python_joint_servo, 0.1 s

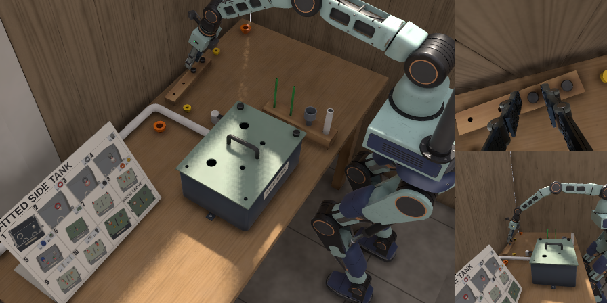R joints 3 77 8 46 -13 34 7, 810 5 82, 39 0 -92, 0 -100 0, 36. Torso joints 338. Base. Camera -113 1114 1324, 36 -52 -78, -82 -57 -1
arm.servo_j([0.051, 1.344, 0.147, 0.808, -0.222, 0.597, 0.114])
arm.gripper.move(0.036)
torso.move(0.338)
base.move(0.000, 0.000, 0.000)

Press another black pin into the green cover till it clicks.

arm.servo_j([0.047, 1.384, 0.144, 0.783, -0.222, 0.579, 0.115])
